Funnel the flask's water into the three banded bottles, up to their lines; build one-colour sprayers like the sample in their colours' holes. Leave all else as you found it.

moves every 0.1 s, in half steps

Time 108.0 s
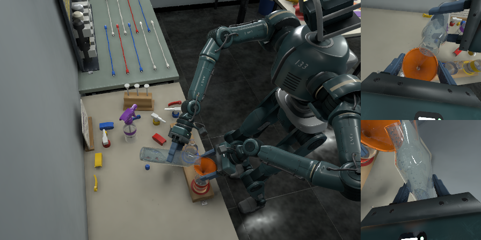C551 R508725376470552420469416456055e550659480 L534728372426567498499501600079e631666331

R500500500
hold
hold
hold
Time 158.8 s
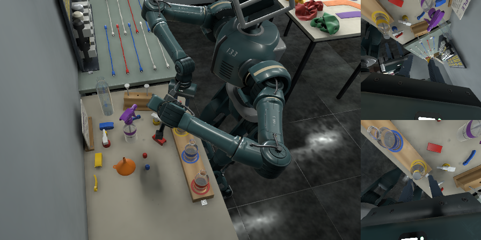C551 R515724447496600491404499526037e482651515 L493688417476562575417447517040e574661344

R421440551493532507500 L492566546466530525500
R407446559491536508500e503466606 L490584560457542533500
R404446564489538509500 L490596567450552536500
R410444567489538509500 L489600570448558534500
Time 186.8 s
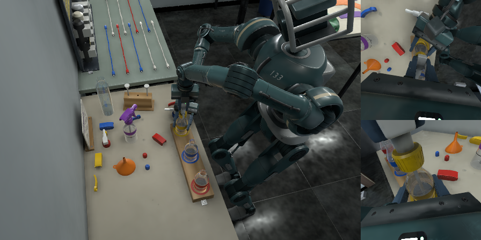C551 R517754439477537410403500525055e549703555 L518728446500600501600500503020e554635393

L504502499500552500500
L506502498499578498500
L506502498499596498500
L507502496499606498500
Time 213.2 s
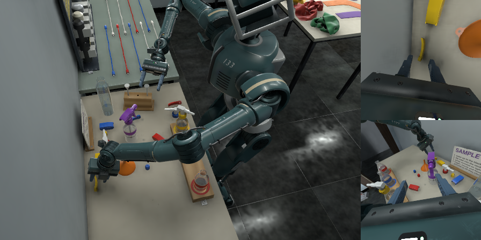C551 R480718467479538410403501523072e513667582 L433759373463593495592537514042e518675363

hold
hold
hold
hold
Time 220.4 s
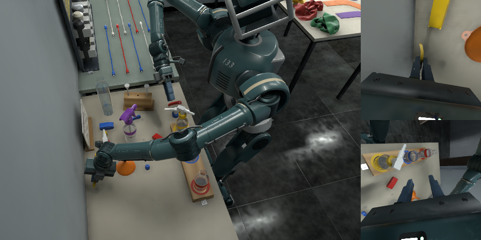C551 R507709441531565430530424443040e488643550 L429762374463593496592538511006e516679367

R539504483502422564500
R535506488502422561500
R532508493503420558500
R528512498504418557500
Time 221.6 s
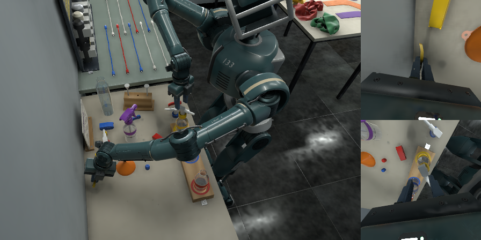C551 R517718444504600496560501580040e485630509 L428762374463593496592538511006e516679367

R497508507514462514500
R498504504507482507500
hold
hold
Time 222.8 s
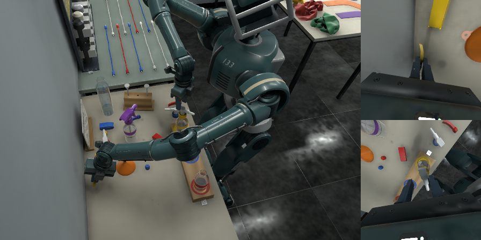C551 R517719444500600500550500587040e486629504 L429762374463593496592538511006e516679367

hold
hold
hold
hold
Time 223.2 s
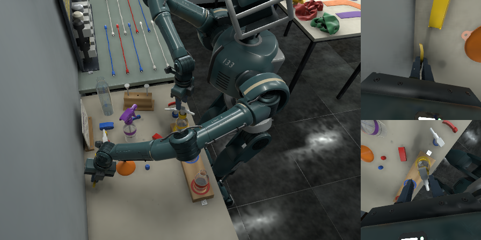C551 R517719444500600500550500587040e486629504 L429762374463593496592538511006e516679367

R503512508500496500500
R504526514500492500500
R502538513
R500542507500496500500
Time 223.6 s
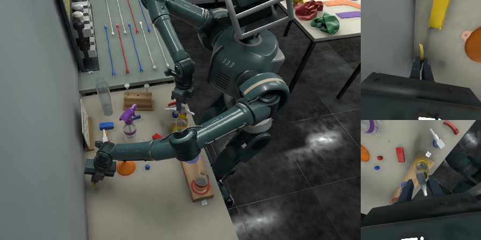C551 R517724446500600500547500588040e485631504 L429762374463593496592538511006e516679367

R501534504
R501522502
R500512500
hold
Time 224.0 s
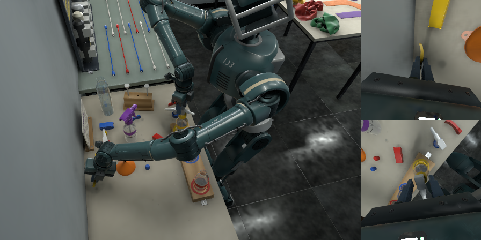C551 R517729447500600500546500589040e484634502 L429762374463593496592538511006e516679367

hold
hold
hold
R500498500500500500460
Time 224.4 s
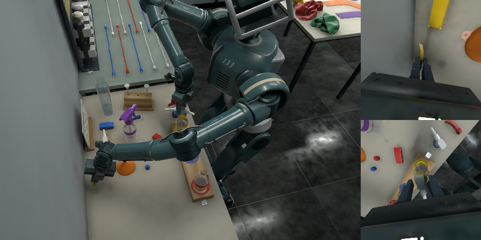C551 R517729447500600500546500589040e484634502 L428762374463593496592538511006e516679367

hold
R500500500
hold
hold
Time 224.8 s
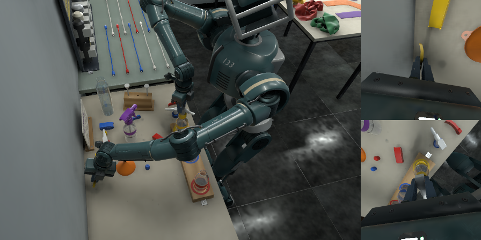C551 R517729447500600500546500589020e484634502 L429762374463593496592538511006e516679367

hold
hold
hold
hold
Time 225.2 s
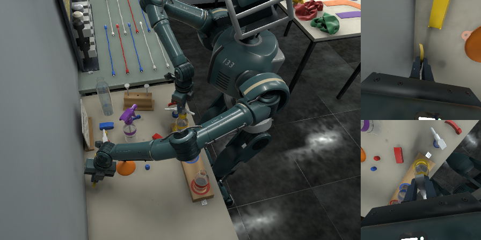C551 R517729447500600500546500589020e484634502 L429762374463593496592538511006e516679367

hold
hold
hold
hold
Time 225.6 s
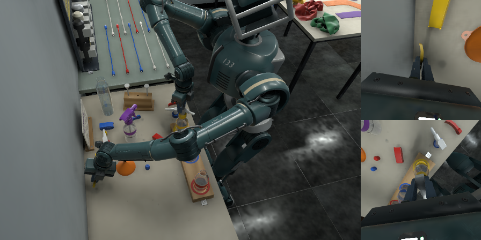C551 R517729447500600500546500589020e484634502 L429762374463593496592538511006e516679367

hold
hold
hold
hold
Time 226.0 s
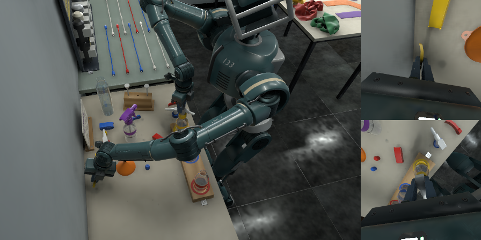C551 R517729447500600500546500589020e484634502 L429762374463593496592538511006e516679367

hold
hold
hold
hold
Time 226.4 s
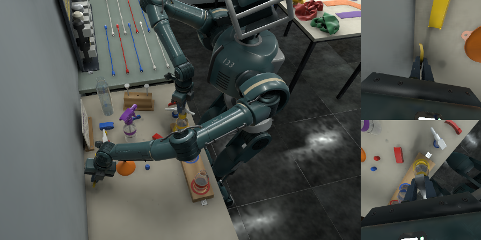C551 R517729447500600500546500589020e484634502 L429762374463593496592538511006e516679367

hold
hold
R500500500500514500500 L500484500499502498500
R501500502500532500500e506490498 L500462500
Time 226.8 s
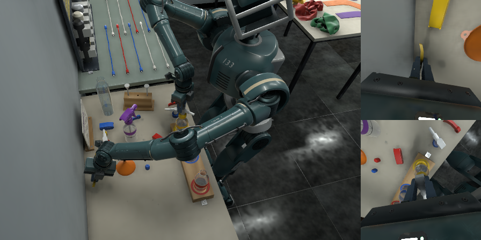C551 R517729447500600500549500587020e484634501 L429761374463593496592537511006e516679367

R502500503499556498500 L500428500499504498500
R504500502497570499500 L503404501498508497500
R504500502498562501500e510482493 L507396503498516494500
R501500502500542500500 L514406507498524489500
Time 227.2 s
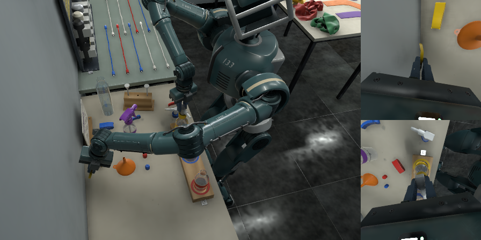C551 R518729448500600500583500555020e486630501 L430740375466594497594534502006e518668362

R500500500500522500500 L526428514498540482500
R500500500 L536452522497556478500
L548478528501570476500
L557494532504582473500
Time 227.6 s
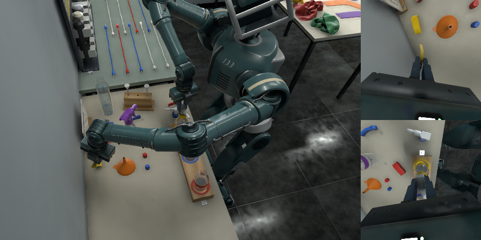C551 R518729448500600500587500550020e487630500 L438731380483598509590519460006e520663361

L563502533508588476500
L564500534514590478500
L564500534519590482500
L564500534525590483500
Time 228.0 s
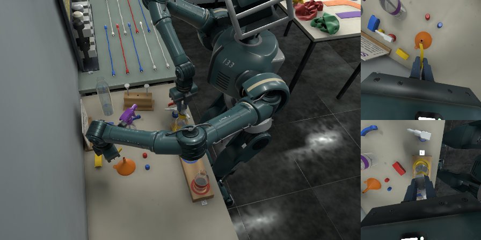C551 R518729448500600500587500550020e487630500 L450731386505597522555516418006e520666360

L564500534530588487500
L562498535535586488500
L563496533540584492500
L563496533547582495500
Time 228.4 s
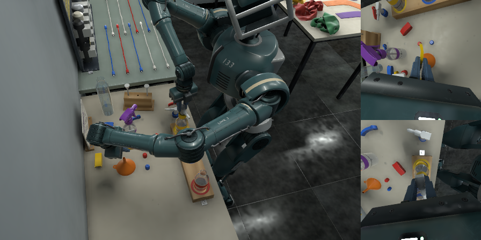C551 R518729448500600500587500550020e487630500 L465730395534587536492541409006e519671361

L563496533552578499500
L561494534558576500500e501526504
L563494533562572502500
L562494531564566503500
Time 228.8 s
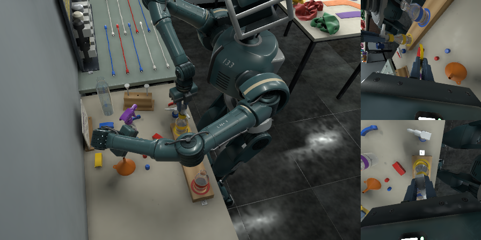C551 R518729448500600500586500550020e487630500 L479729402556569546451572451006e520677361

L560492532570560504500
L560492532574558506500e507534503
L559492530578552508500e507530500
L559492530580546509500e509528499
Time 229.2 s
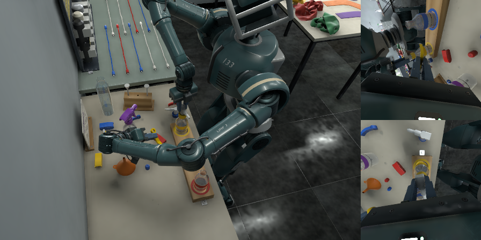C551 R518729448500600500586500550020e487630500 L490727408571548551440579509006e521685361

L559492530583542509500e504516499
L558490529586536510500e502504499
L558490529588528509500e502506499
L559492530585522508500e504512499
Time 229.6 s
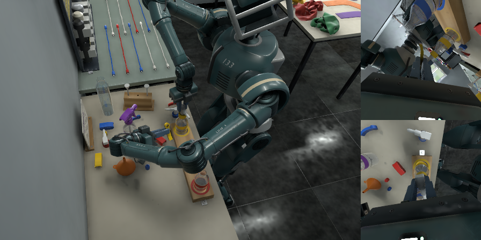C551 R518729448500600500586500550020e487630500 L504725415583517552446543572006e522688361

L565502533575516508500e513524494
L573514538559510506500e523538487
L581528542537504504500e529540483
L582532544518502502500e529534483
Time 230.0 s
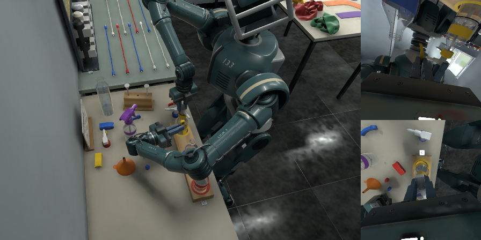C551 R518729448500600500587500550020e487630500 L520728424586501550450511586006e526694358

L564528534508500502500e521524488
L541520521504500499500
L518510509
hold
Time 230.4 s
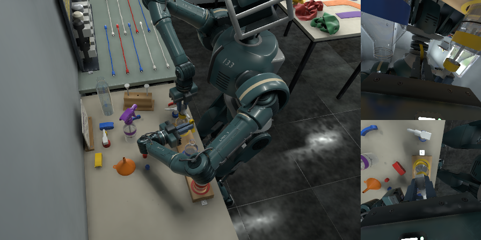C551 R518729448500600500586500550020e487630500 L528732428587499550450508586006e530698357

hold
hold
hold
L500500500
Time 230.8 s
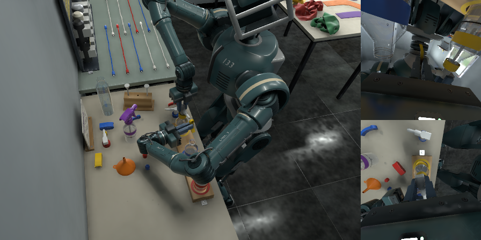C551 R518729448500600500586500550020e487630500 L528732428587499550450508586006e530698357

hold
hold
hold
hold
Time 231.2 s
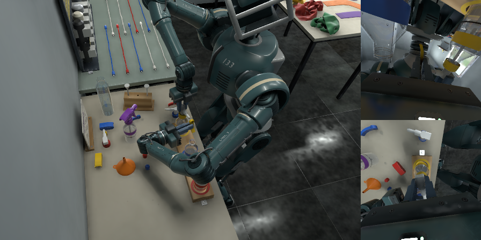C551 R518729448500600500586500550020e487630500 L528732428587499550450508586006e530698357

hold
hold
hold
hold
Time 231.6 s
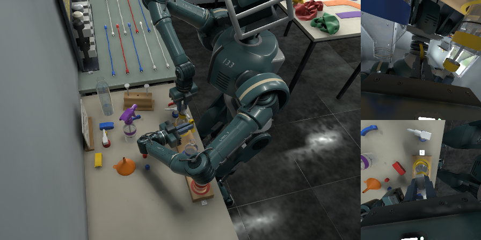C551 R518729448500600500587500550020e487630500 L528732428587499550450508586006e530698357

hold
L498500504498502504500
L496502505496502505500
L494502509491504508500
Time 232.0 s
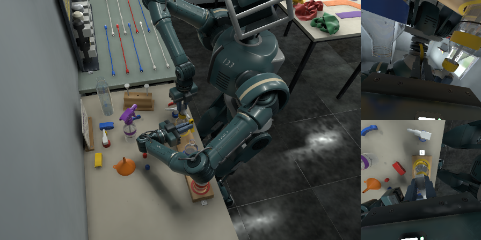C551 R518729448500600500587500550020e487630500 L527732429587503549451509587006e529698357

L493502512489506509500
L491500516491506508500
L489500517
L489500519498500501500
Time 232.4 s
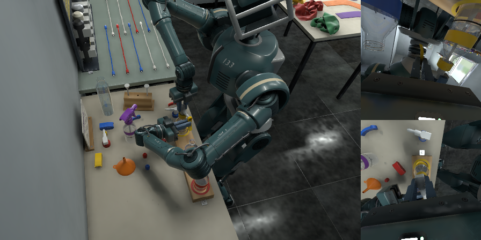C551 R518729448500600500586500550020e487630500 L525732432588509546453511588006e526696360

L491500518
L491500518
L491500518
L493500514
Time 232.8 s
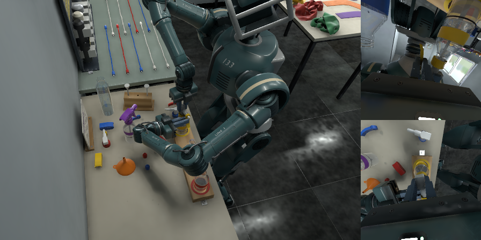C551 R518729448500600500586500550020e487630500 L523732436588510546453512588006e524697363

L497500509
hold
hold
hold
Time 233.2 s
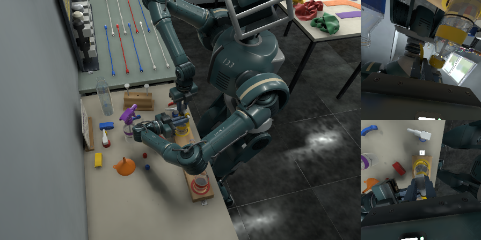C551 R518729448500600500586500550020e487630500 L523732436588509546453512588006e523697364

hold
R501500497499500498500 L499500503
R501500494 L498500504497498499500
R503500491496500498500 L496500508496496498500
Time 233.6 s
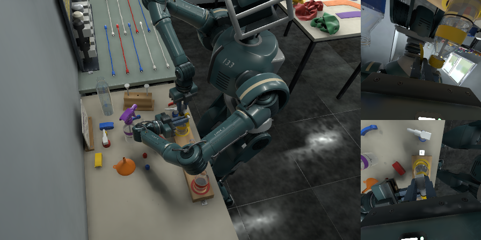C551 R518729448500600501586500550020e487630500 L522732436588509546453513587006e523697364

R506500487493500497500 L493500514496492498500
R508500483491498497500 L489500519494490499500
R509500477489498495500 L488500522494488499500
R511500476
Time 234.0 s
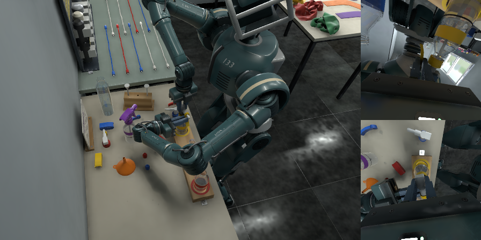C551 R518729448500600500586500551020e486630501 L522732437587509548452514586006e523697364

hold
R509500477 L490500521496492501500
R508500480 L491500518
R506500484492500496500 L493500514498496501500
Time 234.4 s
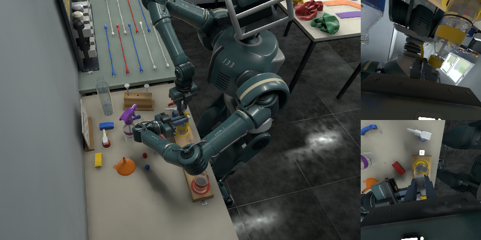C551 R518729448500600500586500551020e486630501 L522732437588509547452514586006e523697364

R504500488496502498500 L497500509501498502500e493494504
R503500493497502499500 L499500506501500502500
R499500498 L501500502502502503500
R497500499500500500500 L502500499
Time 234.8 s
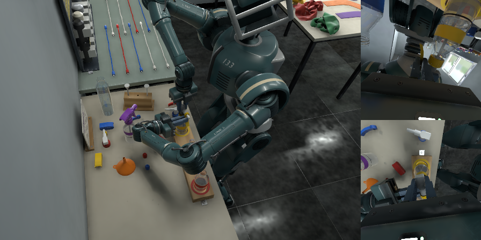C551 R518729448500600500587500550020e486630501 L522732437588509546453512587006e523696365

R498500501 L503502498501504502500
R498500501
hold
hold
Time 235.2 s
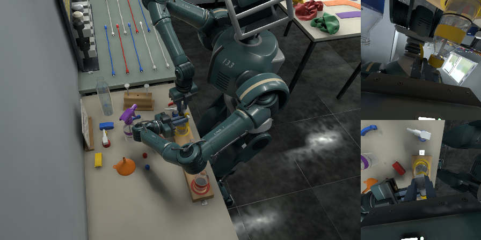C551 R518729448500600500587500550020e486630501 L522732437588510546453511588006e523696365

hold
hold
hold
hold
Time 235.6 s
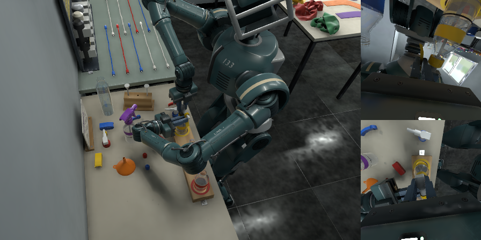C551 R518729448500600500587500550020e486630501 L522732437588509546453511588006e523696365

hold
hold
hold
hold
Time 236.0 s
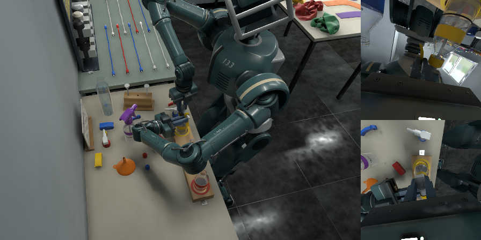C551 R518729448500600500587500550020e486630501 L522732437588509546453511588006e523696365

hold
hold
hold
hold
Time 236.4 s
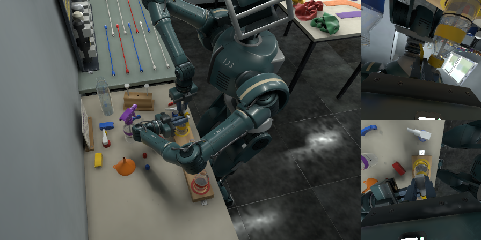C551 R518729448500600500587500550020e486630501 L522732437588509546453511588006e523696365

hold
hold
hold
hold
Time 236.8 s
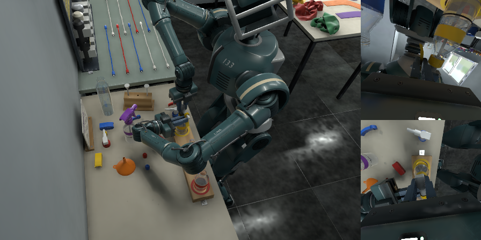C551 R518729448500600500587500550020e486630501 L522732437588509546453511588006e523696365

hold
hold
hold
hold
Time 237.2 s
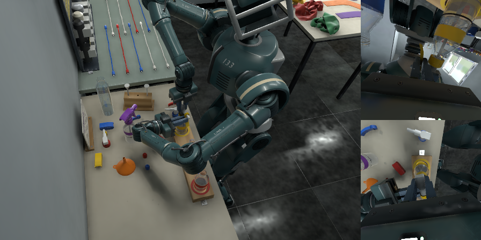C551 R518729448500600500587500550020e486630501 L522732437588509546453511588006e523696365

hold
hold
hold
hold
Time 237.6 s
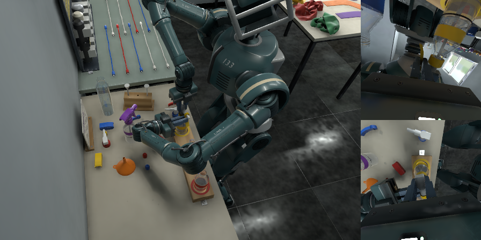C551 R518729448500600500587500550020e486630501 L522732437588509546453511588006e523696365

hold
hold
hold
hold
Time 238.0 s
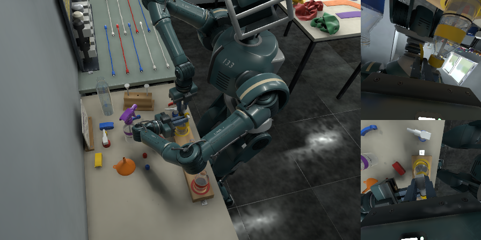C551 R518729448500600500587500550020e486630501 L522732437588509546453511588006e523696365

hold
hold
hold
R497500502500500500522 L503502498500502500510
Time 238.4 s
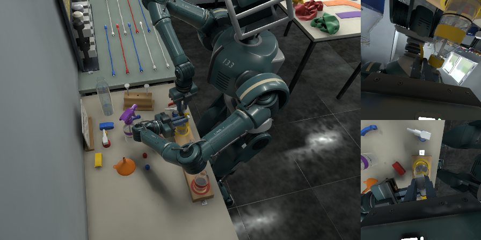C551 R518729448500600500587500550020e486630501 L522732437588509546453511588006e523696365

L503502498500502500508
hold
hold
hold
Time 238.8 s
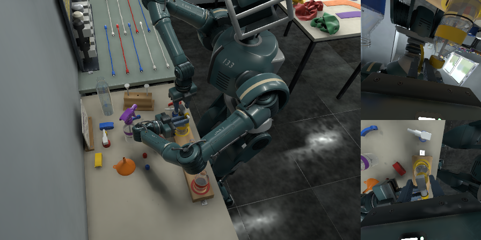C551 R517729448500600500587500550042e486630501 L523733436589509545454511588014e523697365

hold
R502494499 L494498499
R502480499 L484498494
R498460501500504500500 L467496483
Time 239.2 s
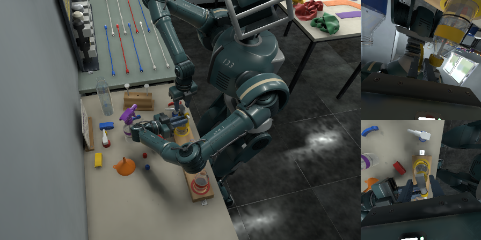C551 R517726448500600500587500550042e487630502 L520732435589509545454511588014e522696365

R494442502500506500500e514468532 L450494476500498500500
R478444503500526500500 L446494476
R451462506498556501500 L459496482
R427482513497582499500 L476498489
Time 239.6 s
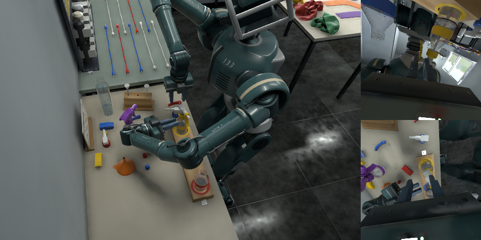C551 R510716449500600500597500523042e489624510 L511731431588509546453511588014e520696369

R415494513497596499500
R411498514497602499500e507490529 L497500499
R411500514497604499500e508488523
R409498515497604499500e507492517
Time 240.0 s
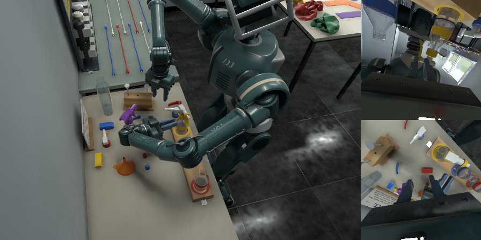C551 R491716451500600498586499449042e490622517 L510731430588510546453511588014e519696370

R409500515496604498500
R409500515496604498500e490516521
R412500516497602499500e477536527
R410500517497604499500e473546528
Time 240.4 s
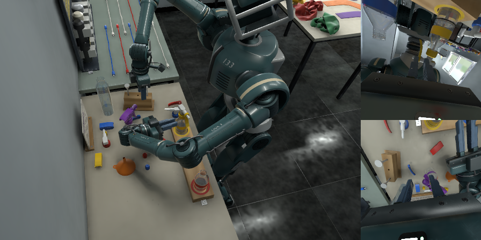C551 R472716454499600496526497404042e488626522 L510731430588510546453511588014e519696370

R411500514496604498500e475546524
R411500514495604496500e482534509
R411500514495604496500e483532504
R412498516497604495500e485528496
